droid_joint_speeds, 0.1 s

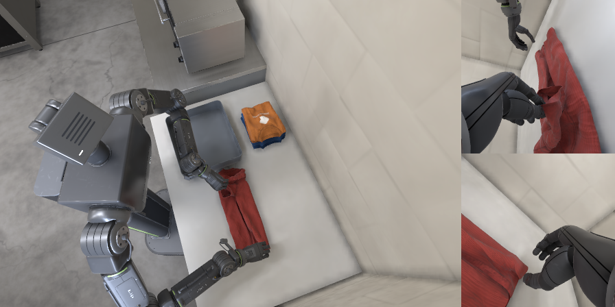R joints 8 47 -39 100 7 -25 40, 507 -219 71, 33 11 -94, 89 29 35, 32, tips 13 17 105, 18 61 105, 3 61 105, -11 62 102, -23 64 92. L joints 15 40 -74 123 -18 -55 27, 355 50 80, 44 15 -88, -56 82 -14, 0, tips 12 -37 105, 18 -44 106, 2 -39 106, -11 -38 103, -23 -40 92. Torso joints 847. Base. Camera 443 -279 1208, -4 40 -92, 100 -1 -5

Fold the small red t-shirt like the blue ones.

[0.00, 0.00, 0.00, 0.00, 0.00, 0.00, 0.00, 0.60, 0.000, 0.000, 0.000, 0.000, 0.000, 0.000, 0.000, 0.000, 0.000, 0.000, 0.000, 0.000, 0.000, 0.000, 0.000, -0.02, 0.01, 0.01, -0.11, -0.04, 0.12, 0.05, 1.00, 0.000, 0.000, 0.000, 0.000, 0.000, 0.000, 0.000, 0.000, 0.000, 0.000, 0.000, 0.000, 0.000, 0.000, 0.000, 0.000, 0.000, 0.000, 0.00]
